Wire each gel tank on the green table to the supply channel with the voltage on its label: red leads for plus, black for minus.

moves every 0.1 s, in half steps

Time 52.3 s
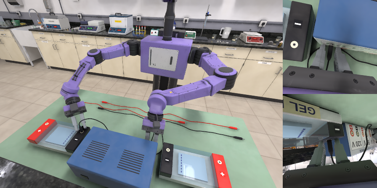C536 R428626347541556428587500549026e417580468 L511634329487587453403499525025e596572381

hold
R501496502 L501498502
R497490508503498503500 L502490504
R491482519506496508500e493488514 L506478508499498498500
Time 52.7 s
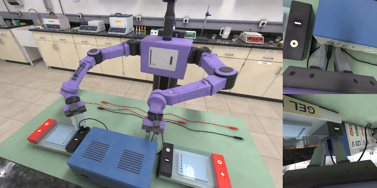C536 R428626347541556428587500549026e417579468 L511633330487587452403499525025e596571381

R483470538511494515500 L512456517499492498500
R482462555516490522500 L524442525499486498500e520468502
R490470567523486527500 L554444525497476499500e538466503
R504488575528482536500 L589462525495468498500e559472505
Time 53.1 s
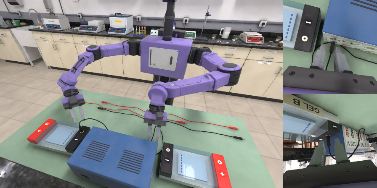C536 R425620356537567436584506554026e415573474 L515624333492586450402500517025e600566382

R516506578532480541500 L623484519494458496500e578476510
R521512580534478544500 L644496517494452496500e587480515
R520516583537478545500 L657502516494448496500e589484521
R518516584537478545500 L660504519493446494500e592486526
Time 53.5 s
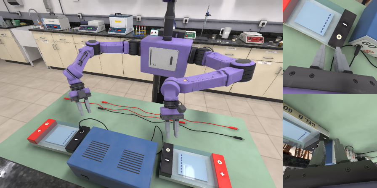C536 R428621370524586455573514566026e414566478 L538622336507584447401502490025e615562384

R519516585537478545500 L660506519495446493500e587490530
R518514584537476545500 L660504519495446493500e587498535
R518512584537476545500 L658504520495446493500
R517510582537476545512 L659504521493448494500
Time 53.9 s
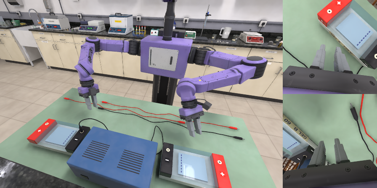C536 R431624385503597477559517579026e414561479 L567623340527582449409504459025e631562390

R517510582537478545500 L659504521493448494500
R516512578537478547500 L660506523494446496500
R510516565537476547500e517476464 L660506523494446496500e578524560
R506522550537476547500e522480449 L658506524493446494512e571530565
